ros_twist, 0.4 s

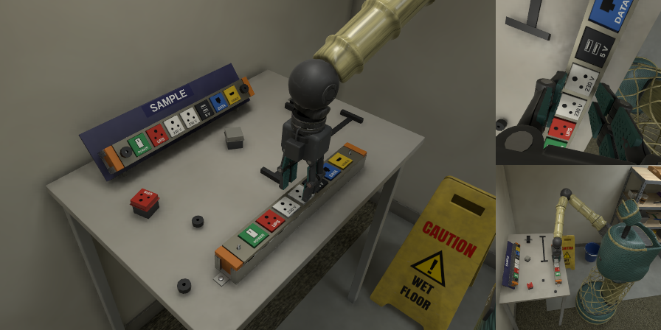R 562 -164 944, 0 1 -100, -100 2 0, 44. Base. Camera 278 399 1523, 45 -61 -65, -79 -61 2

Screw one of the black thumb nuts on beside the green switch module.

twist: {linear: {x: 0.043, y: 0.205, z: 0.010}, angular: {x: -0.01, y: 0.00, z: 1.16}}
gripper: {position: 0.044}
cmd_vel: {linear: {x: 0.000, y: 0.000}, angular: {z: 0.000}}
